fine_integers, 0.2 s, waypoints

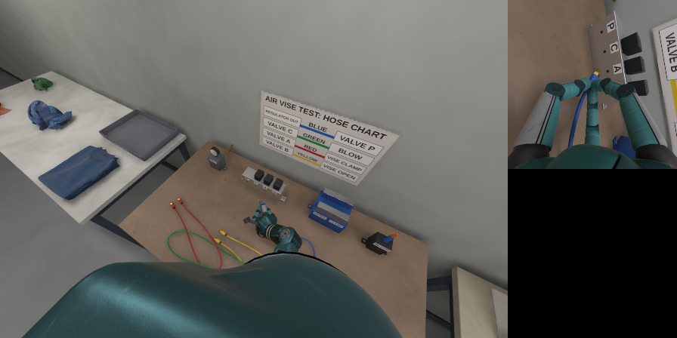R 429 189 60, 71 56 -44, 71 -54 45, 3, tips 0 -11 152, 6 3 151, -11 6 153. Base. Camera 94 38 842, 52 30 -80, 51 -86 0
42932,18943,6009,-21538,-14640,-16237,337,0,-1140,15248,553,319,15064,-1055,609,15261,0,0,0

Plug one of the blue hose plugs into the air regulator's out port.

42625,24654,6163,-22480,-13868,-16502,0,0,-747,15039,467,256,15005,-477,222,14955,-13,-1,-2
